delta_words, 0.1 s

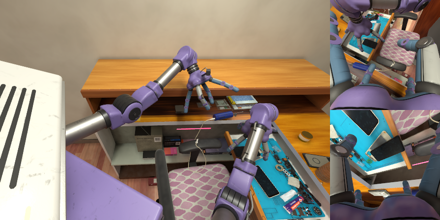R 515 717 470, 26 96 8, -30 0 95, 195, tips 0 -107 180, 145 0 158, 0 110 179, -146 0 157. L 243 513 563, 46 66 -59, -45 -40 -80, 99, tips 0 60 179, 141 0 162, 0 -59 179, -139 0 163. Camera 852, 2 71 71, 100 -2 0

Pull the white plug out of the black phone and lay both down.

R up 16 tipaway 0t500496499i500500501m500500500r501500501 L left 7 up 35 away 10 tipaway 0 open 68t500537500i505500497m500462500r494500495
